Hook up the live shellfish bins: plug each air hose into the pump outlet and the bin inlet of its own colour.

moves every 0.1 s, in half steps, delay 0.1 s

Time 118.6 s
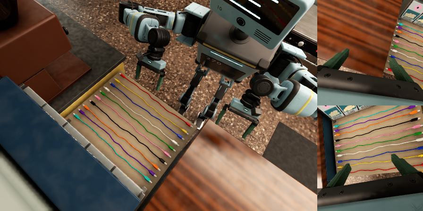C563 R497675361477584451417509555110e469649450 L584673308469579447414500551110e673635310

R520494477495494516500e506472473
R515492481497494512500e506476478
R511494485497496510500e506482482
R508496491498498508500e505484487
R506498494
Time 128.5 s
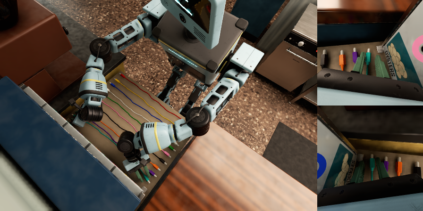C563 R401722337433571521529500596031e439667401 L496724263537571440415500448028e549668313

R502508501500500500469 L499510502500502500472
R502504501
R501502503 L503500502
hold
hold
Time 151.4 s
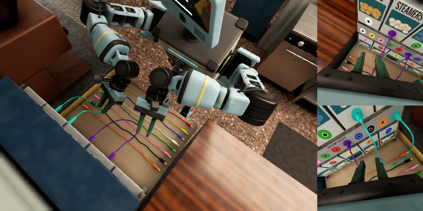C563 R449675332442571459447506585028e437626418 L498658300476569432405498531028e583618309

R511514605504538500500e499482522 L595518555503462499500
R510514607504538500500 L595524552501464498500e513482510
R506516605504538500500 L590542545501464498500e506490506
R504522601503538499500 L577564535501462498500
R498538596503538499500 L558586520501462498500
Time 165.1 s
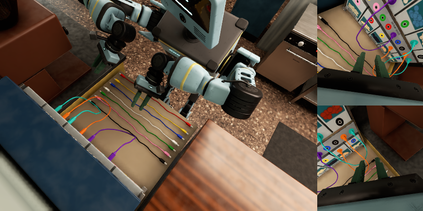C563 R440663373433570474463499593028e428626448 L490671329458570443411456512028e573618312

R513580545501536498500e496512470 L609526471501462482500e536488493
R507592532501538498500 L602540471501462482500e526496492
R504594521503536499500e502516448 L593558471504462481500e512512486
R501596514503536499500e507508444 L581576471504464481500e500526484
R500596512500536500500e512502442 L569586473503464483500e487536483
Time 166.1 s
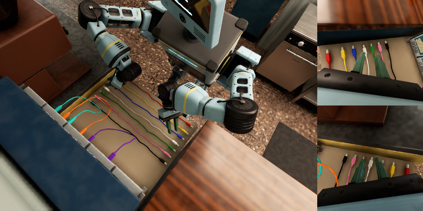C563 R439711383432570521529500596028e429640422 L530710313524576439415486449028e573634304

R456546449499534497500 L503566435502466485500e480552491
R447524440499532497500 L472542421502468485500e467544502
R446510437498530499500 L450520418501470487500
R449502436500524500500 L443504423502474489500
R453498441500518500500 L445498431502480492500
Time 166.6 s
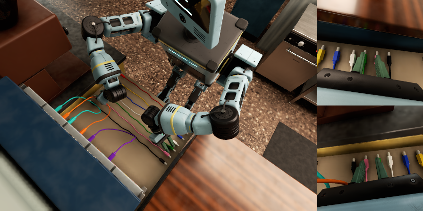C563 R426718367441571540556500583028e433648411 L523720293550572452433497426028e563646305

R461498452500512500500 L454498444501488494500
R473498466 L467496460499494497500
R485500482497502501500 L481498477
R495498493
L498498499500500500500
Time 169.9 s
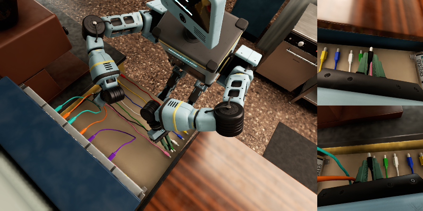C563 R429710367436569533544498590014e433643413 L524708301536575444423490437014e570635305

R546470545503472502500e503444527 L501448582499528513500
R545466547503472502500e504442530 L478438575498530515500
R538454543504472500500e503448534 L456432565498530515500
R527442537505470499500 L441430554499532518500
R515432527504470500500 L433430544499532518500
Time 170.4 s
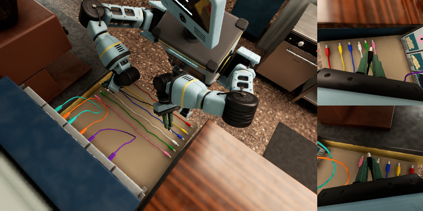C563 R439699379428568517518495598014e433629423 L518692320508577437411477461014e571623310

R503424518504470500500 L428430537497532517500
R494420506504470500500 L424434535497532517500
R487422499504470500500 L420438535497532517500
R478424490503470499500 L416442534499532518500e487480523
R473426480502468501500 L412446532497534517500e485484522
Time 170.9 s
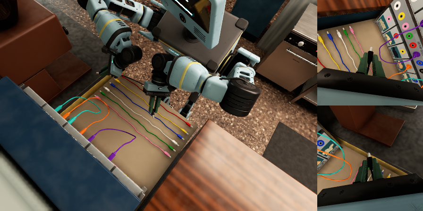C563 R438678380426567499490491599014e433620440 L497674330477574437408462489014e568616316

R464432470503468502500 L409452530497534517500e481492517
R459442463503468502500e488514537 L404458530499532518500e476500514
R453454454503470502500e476538525 L402464526499532518500e474506513
R446466450504470500500e478538518 L398472524497534517500
R443474446503468502500e480538511 L395478518497534517500
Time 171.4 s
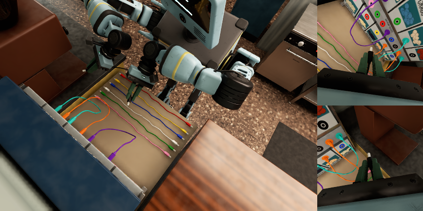C563 R426664370429567480462487592014e429624449 L471663339448567447416449517014e561617321

R445480443502468501500e483536506 L396484509499532518500
R446490441502468501500e488528500 L396500493499532518500
R450494439503470502500e493516496 L397518478497532517500
R462496434503470502500e498506483 L408538463498530515500
R476498429502472501500 L420554454499526513500
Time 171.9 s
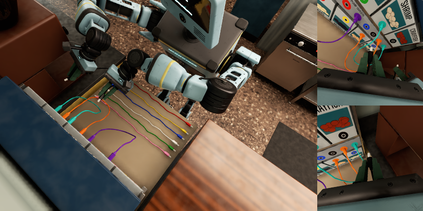C563 R413660354436568463438483577014e426630448 L444664336426557464433438541014e554627319

R487502423502474501500 L427562451498518511500
R489506422502474501500 L429564452499512506500
R489510431502478501500 L434558458501508503500
R489516443502484501500 L447552460
R492516461500490500500 L464538470
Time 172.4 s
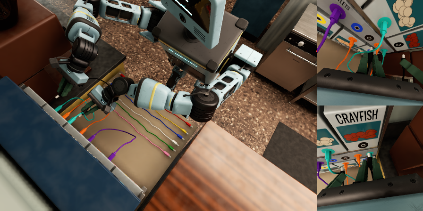C563 R409662335444568453424481562014e427633437 L426678324419552473441434548014e545643320

R496512479500494500500 L479524481
R500506493 L492510491499500502500
hold
hold
hold
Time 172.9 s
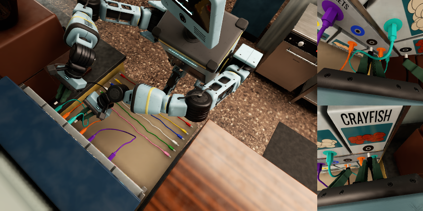C563 R409663332446568451422481560014e427634435 L423681321419551472442434548014e543646321

R500500500
hold
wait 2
R496500495 L496500495501500498500
R492500493 L492500491
R490500490 L491500488
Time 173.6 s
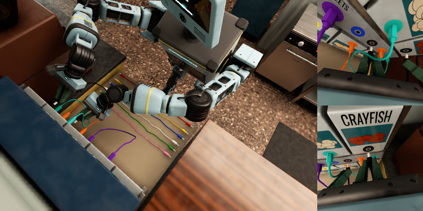C563 R408663331446568451422481560014e427634434 L423681320419552473441434547014e543646321

R491500488 L489500487
R493500489 L491500488
R493500489 L493500489
R487500486 L488500484
R485502482 L485502478500498500500
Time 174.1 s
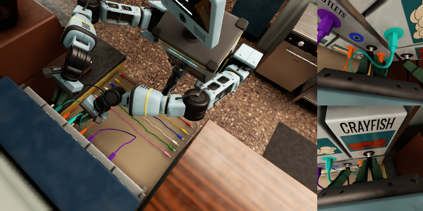C563 R406663328446569452422481560014e428634431 L420681317419552473441434547014e541648323

R481504477497500501500 L485506470
R477508475496500502500 L483508465497496501500
R476508474 L481510461
R472508472 L478510457
R474510473 L482510459
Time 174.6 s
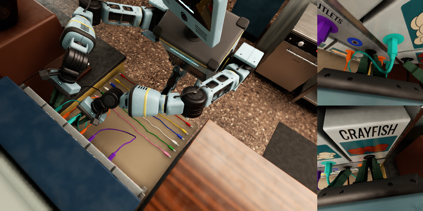C563 R404663326446569452422481560014e429635428 L419681315419553472441435548014e539650325

R472510472495500504500 L481510457497494501500
L480510454
R474510473 L482510459
R484506484496500502500 L489506475498496503500
R494502494497500501500 L496502491501498503500
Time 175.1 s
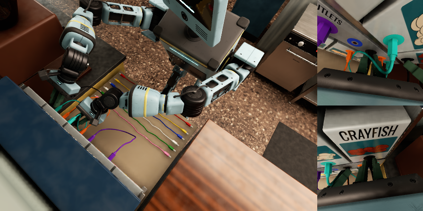C563 R404663326446569452422481560014e429635428 L419681315420553473441435548014e539650324

R500500500 L500500500
R503500502e500492507 L501498505500500500500
hold
R504498500500500500500
hold
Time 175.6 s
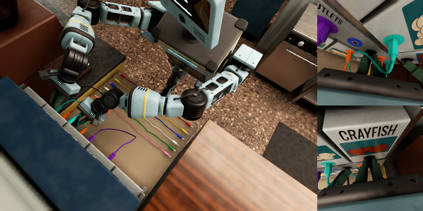C563 R404663326445568452423481561014e429634430 L419681315419553473441434547014e540649323

hold
R503498502500498500514 L501498505500500500514
hold
L503498506
hold
R500500500 L501500498
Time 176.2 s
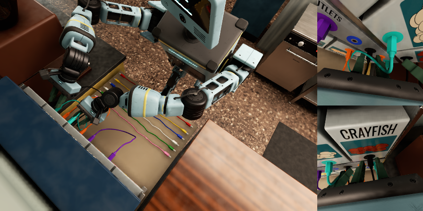C563 R405663327446568451422481560028e429634430 L419681316419552473441434547028e540648323

R503494506 L508492507
R508482518500502500500 L520480521
R512468535500504500500 L539460536e532454481
R518460549500508500500 L555444548
R519468567498514499500 L566436554
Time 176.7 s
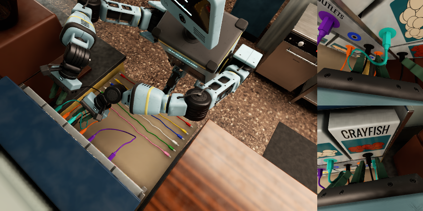C563 R406659332445568452424481562028e428631436 L425675322419552473441434547028e546640320

R522486577498520499500 L569436556501498498500
R523498580498526499500 L571436557500492496500
R530506575498528499500 L573442554501486494500
R540510571498530499500e496504523 L586458538502478489500
R551512568497532501500e496506511 L602474520502472485500
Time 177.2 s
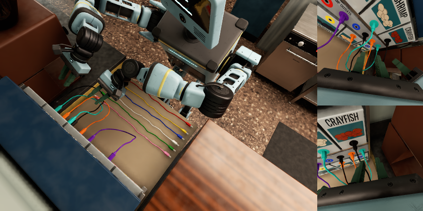C563 R413656352436568463438484577028e427630447 L444659336423555468436436543028e557625318

R557512565498532499500 L610494501504468481500
R560512564497532498500 L609506487504464481500e538460501
R563516564497532498500 L609514480502464480500e535480492
R563518564498534499500e513476489 L610514478502464480500e529498482
R558530559498534499500e512476484 L612516477502464480500
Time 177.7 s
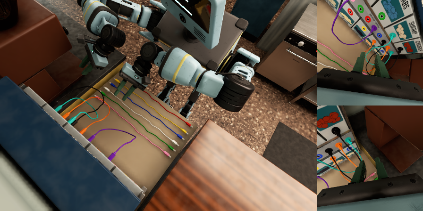C563 R429660370428567480462488592028e428627447 L473659335445566449417447519028e567617317

R551546552498534499500 L613518475502464480500
R538566543498534499500 L612522474503464479500
R527580529497532498500e510498459 L608534472505464480500
R515584518497532498500e512492459 L599554469504466481500
R509584512497532498500e513496454 L589574470502466480500e513514485
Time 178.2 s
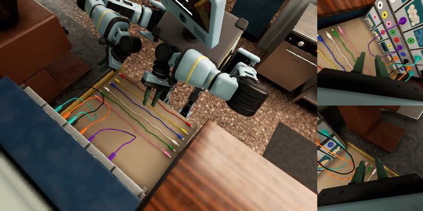C563 R439676381426567499492492599028e430626438 L502666328476575438408462490028e576616312

R506584510498530499500e509506452 L573590470502466480500e499516490
R503584511498530499500e504522454 L560596472503468483500e486528488
R501582510496530500500e497538457 L554598474503468483500e482540483
R502584508496530500500e502532457 L554598474503468483500e481548480
R500582504497528498500e507524456 L555596472503468483500e484554479
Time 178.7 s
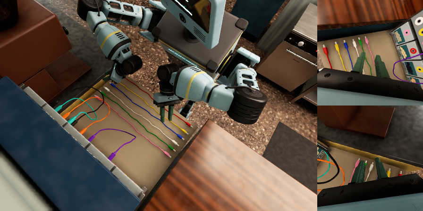C563 R440698384429568518520495598028e431632425 L520690320508577437411477461028e573625308

R497578498497528498500e505532459 L554594471503470483500e487556479
R484570484497528498500e500542463 L546596464503470483500e485562482
R468558468496528500500 L534590457503470483500e487560483
R460536454496528500500 L504568440502470485500
R457520447497528498500 L477546424502472485500
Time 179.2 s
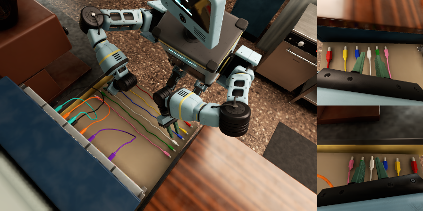C563 R435717380436569534545498589028e432641415 L532715309537575445423492436028e569640304

R458506448497524498500 L461524424501474487500
R463502456497520501500 L455508437500478488500
R476500470497514501500 L463498456501486491500
R486500480498508499500 L477496473500492496500
L489496487
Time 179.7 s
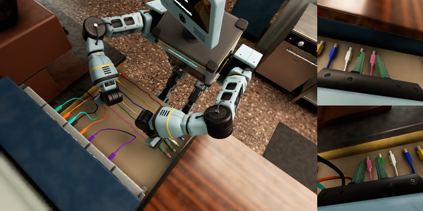C563 R426718368444571544562500579028e435646410 L522720293555571456437500422028e561648306

L495498497500500500500
R500500500
L500500500
L500502500
R500504500 L500504500
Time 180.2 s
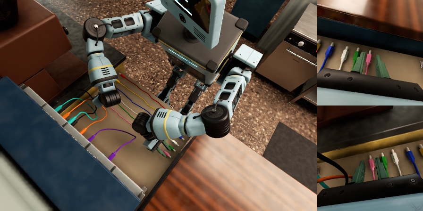C563 R425718368445571544562500579028e435646409 L521720292556571456438500422028e560648307

R500510500 L500510500
R500518500 L500516500
R500522500499498502500 L500520500
R500520500 L500520500
R502516501 L500516500
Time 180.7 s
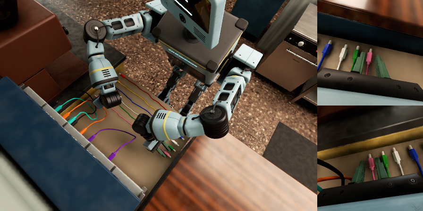C563 R425722368444571543561500579028e435648409 L521724292556571456438500422028e559651307

R500510500 L500510500
R500506500 L500506500
hold
hold
R500500500500500500472 L500500500499500502472
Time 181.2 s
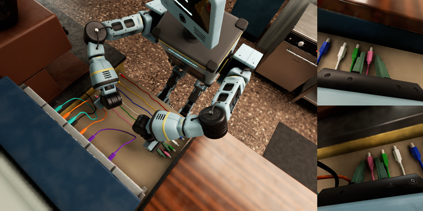C563 R426724368444571543561500579028e435649408 L521725292556571456438500422028e559652307

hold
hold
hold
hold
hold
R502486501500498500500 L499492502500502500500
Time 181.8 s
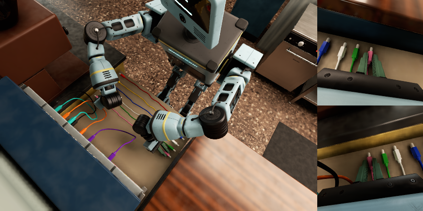C563 R426724368444571543561501579014e435649408 L521725292555571456438500422014e559651306

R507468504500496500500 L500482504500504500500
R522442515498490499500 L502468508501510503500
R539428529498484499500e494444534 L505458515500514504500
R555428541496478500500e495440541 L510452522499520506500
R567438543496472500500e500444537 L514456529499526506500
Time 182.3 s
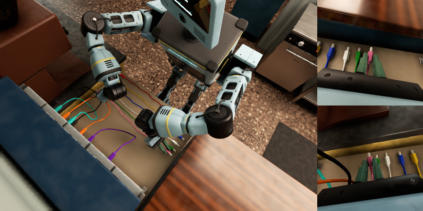C563 R433709373439572534551502586014e433638416 L522717295548572450429497429015e564644305

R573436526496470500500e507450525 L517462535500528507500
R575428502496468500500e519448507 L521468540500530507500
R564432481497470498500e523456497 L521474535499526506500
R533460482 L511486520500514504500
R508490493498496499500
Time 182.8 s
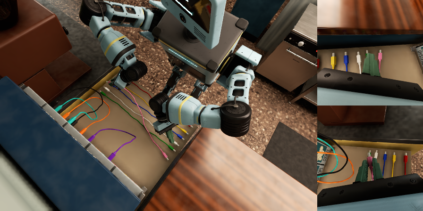C563 R450694375433573516528505596014e437626418 L527709304530574440415492447000e572635304

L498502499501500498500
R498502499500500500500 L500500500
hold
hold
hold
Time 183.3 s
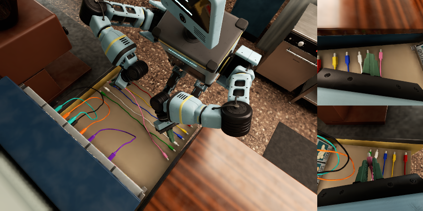C563 R450694374433573515528505596014e437626418 L527709304531574440415492447000e572635304

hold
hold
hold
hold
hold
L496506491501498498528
